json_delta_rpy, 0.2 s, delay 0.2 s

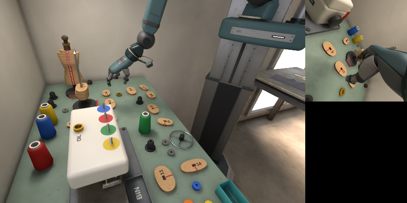R 410 -443 143, -14 -26 -96, 86 -51 1, 39, tips 15 9 125, 15 84 125, 6 44 74. Base. Camera 900 20 478, -74 -40 -54, -52 85 7

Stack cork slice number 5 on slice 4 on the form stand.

{"arm": {"position": {"x": 36.9, "y": 14.8, "z": -35.8}, "rotation": {"roll": 3.9, "pitch": -2.3, "yaw": -2.3}, "grip": 0.42}}
